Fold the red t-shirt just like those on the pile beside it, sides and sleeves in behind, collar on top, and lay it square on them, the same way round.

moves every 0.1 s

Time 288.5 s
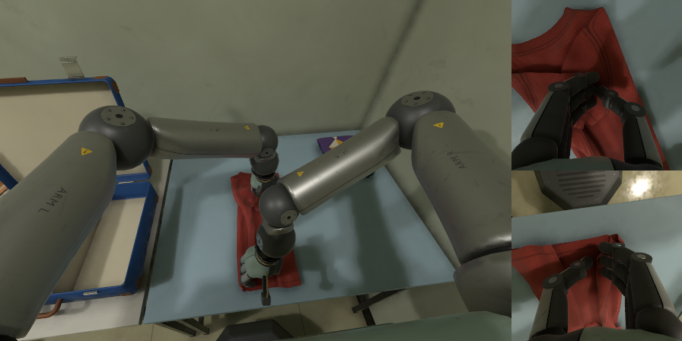C549 R499660294486599498401486492010t500485645i523512646m500512646r477513647e569557327 L509659363508597524590503456000t500508645i523494646m500492647r477494646e445556313 E493549

R507498500502500488500t500499500i500502500m500502500r500502500 L508499497497500494500t500502500i500498500m500501499r500498500
R506499500502500489500t500496500i500505500m500505500r500505500 L507499496497500495500t500504500i500496500m500497499r500496500
R506499500501500490500t500498500i500502500m500502500r500502500 L507499496497500495500t500502500i500498500m500499500r500498500
R507498500501500493500t500495500i500505500m500505500r500505500 L507499496498500496500t500505500i500495500m500495500r500495500
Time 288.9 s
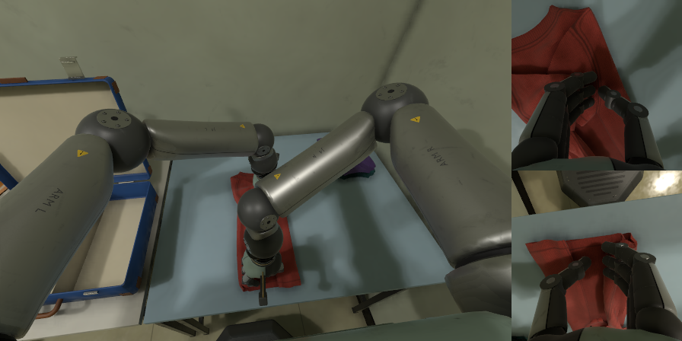C549 R502660295501600500400501492016t500482645i523516646m500516646r477516647e557554328 L513659362516597520590494456003t500511645i523490647m500490647r477490646e443557313 E493549

R508498500501499495500t500498500i500502500m500502500r500502500e493495500 L507499496499500497500t500502500i500498500m500498500r500498500
R509499500500500496500t500495500i500505500m500505500r500504500e496493501 L508498495499500498500t500505500i500496500m500495500r500495500
R508499500500500496500t500498500i500502500m500502500r500502500e497496500 L508498495499500498500t500502500i500498500m500498500r500498500
R508498499501500496500t500495500i500505500m500505500r500505500 L508499495499500497500t500505500i500495500m500495500r500495500
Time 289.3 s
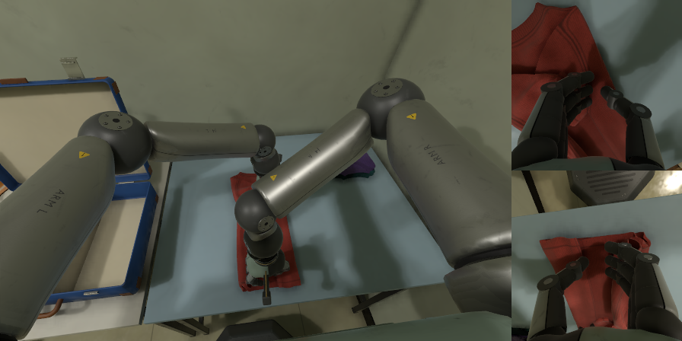C549 R506660295507600501401507492024t500478645i523520646m500520646r477520647e554553328 L516659360519596518589490456011t500515645i523487647m500486647r477486646e443559313 E493549

R508496500501500496500t500493500i500507500m500507500r500507500 L508496495499500497500t500507500i500493500m500493500r500493500
R507489500t500492500i500508500m500508500r500508500 L504486496t500510500i500490500m500490500r500490500
R505481501 L500475497t500511500i500489500m500489500r500489500
R504476501t500496500e507474499 L497471497t500511500i500489500m500489500r500489500
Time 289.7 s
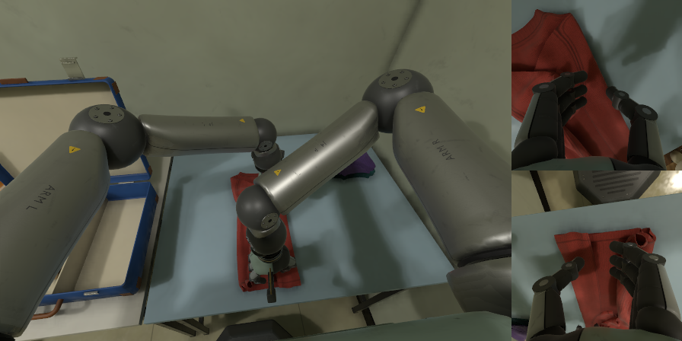C549 R509654296510599501401510492039t500471645i523528646m500528646r477528647e555549328 L517652359521596518589488456031t500525645i523476647m500476647r477476646e442556313 E493549

R505476501e504466497 L496472497500499500500
R506480502500497500500e508473497 L495477498499497500500t500505500
R507484503499495501500e516483497 L494482498498494501500
R509487505499492501500 L493486499498490501500
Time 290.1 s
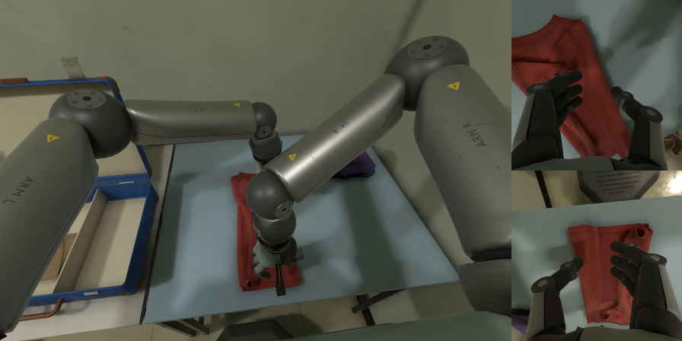C549 R512646297509600501401509486041t500470645i523529646m500529646r477528647e559537327 L515643359520597517592488463043t500531645i523470647m500470647r477470646e439550314 E493549

R511489506499490501500 L491488499498487502500
R512490506499489502500 L487489498498486502500
R513490507499488502500 L484489497498486502500
R515490508499487501500 L481490498497486502500
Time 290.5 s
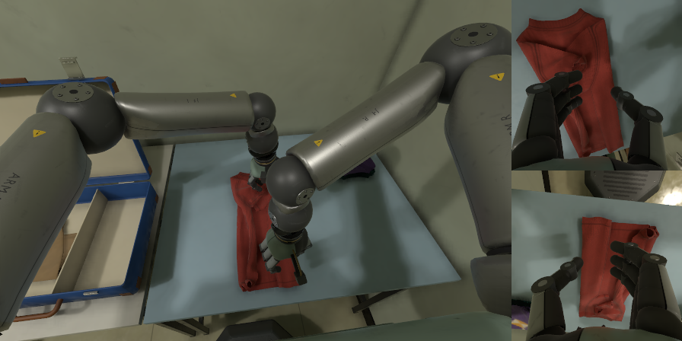C549 R518641301506600501405506469041t500470645i523529646m500529646r477528647e569533325 L509638358513598517598490483043t500531645i523470647m500470647r477470646e437547313 E493549

R516491509499487501500 L479490498497485501500
R516492510499487502500e535500492 L477492497497484501500
R516493511499487502500e535502490 L475493497497484502500e490492500
R518494511499486502500 L474493497497485502500e491487498
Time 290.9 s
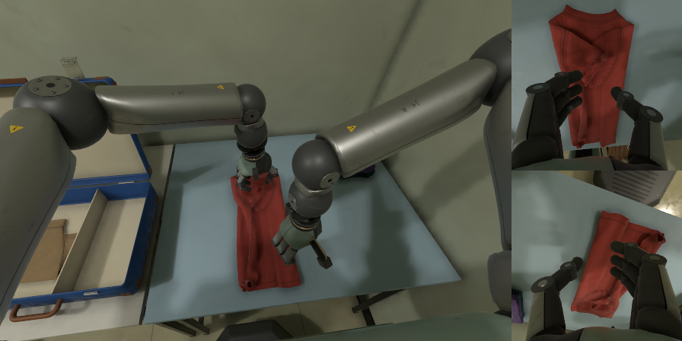C549 R525638306503600501413503450041t500470645i523529646m500529646r477528647e584532321 L499635357507599515599492508043t500531645i523470647m500470647r477470646e432545313 E493549

R518494511499486502500 L472493497497484502500e490484497
R517494511499487502500 L472494496497484502500e491485497
R516494512500487501500 L472495497497484502500e491487497
R516495512500486501500 L472495497497484502500e492488497
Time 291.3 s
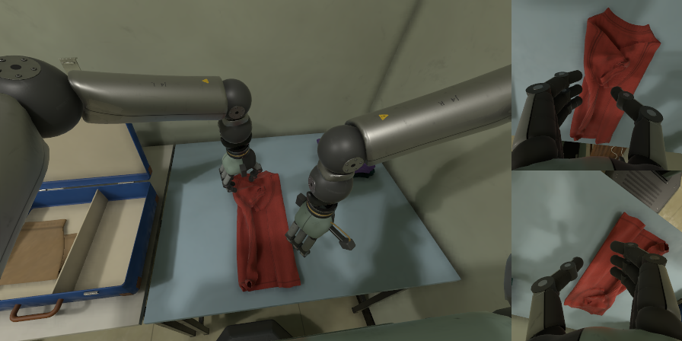C549 R533636312500600500426500433041t500470645i523529646m500529646r477528647e597531315 L487633356501599512595495532043t500531645i523470647m500470647r477470646e427538312 E493549

R515496511500486500500 L473496496497485502500e490493497
R515495511500487500500 L473496495498485501500e483497496
R515495511500487500500 L474496494499485499500e481495495
R514496511500487500500 L473496494499485499500e480490493
